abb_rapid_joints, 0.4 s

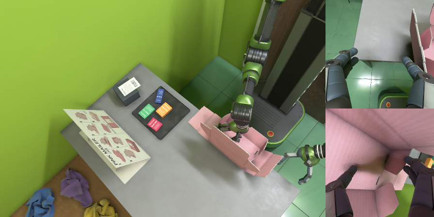R joints -25 22 80 11 -96 80, 603 -24 50, 39 -34 -85, 45 -73 51, 106, tips 0 -62 145, 12 62 147, -12 62 146. L joints 29 -3 106 57 -90 51, 546 316 83, 69 -4 -73, -2 -100 4, 101, tips 0 61 146, 12 -57 147, -12 -57 147. Torso joints 654. Base. Camera 1033 159 1304, -23 -38 -90, -71 70 -12
T_ROB_R: MoveAbsJ [-25.3,22.0,79.7,10.7,-95.8,80.1], vmax, fine, tool0;
T_ROB_R: g_MoveTo 106.4;
T_ROB_R: Set_thumb [0.0,-61.5,145.2];
T_ROB_R: Set_index [11.5,61.8,146.7];
T_ROB_R: Set_middle [-11.5,62.2,146.2];
T_ROB_L: MoveAbsJ [29.0,-2.7,106.1,56.8,-90.5,51.4], vmax, fine, tool0;
T_ROB_L: g_MoveTo 101.1;
T_ROB_L: Set_thumb [0.0,61.1,145.6];
T_ROB_L: Set_index [11.5,-57.1,146.7];
T_ROB_L: Set_middle [-11.5,-57.1,147.0];
Set_torso [654.3];
Set_base [0.0,0.0,0.0];

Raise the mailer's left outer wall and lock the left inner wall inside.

T_ROB_R: MoveAbsJ [-25.9,21.7,77.2,9.0,-93.4,80.4], vmax, fine, tool0;
T_ROB_R: g_MoveTo 121.1;
T_ROB_R: Set_thumb [0.0,-82.3,138.7];
T_ROB_R: Set_index [11.5,52.2,148.3];
T_ROB_R: Set_middle [-11.5,59.7,147.2];
T_ROB_L: MoveAbsJ [25.3,0.9,107.3,57.4,-90.4,78.5], vmax, fine, tool0;
T_ROB_L: g_MoveTo 108.0;
T_ROB_L: Set_thumb [0.0,64.6,145.0];
T_ROB_L: Set_index [11.5,-61.3,146.2];
T_ROB_L: Set_middle [-11.5,-61.3,146.5];
Set_torso [653.1];
Set_base [0.1,0.0,0.0];
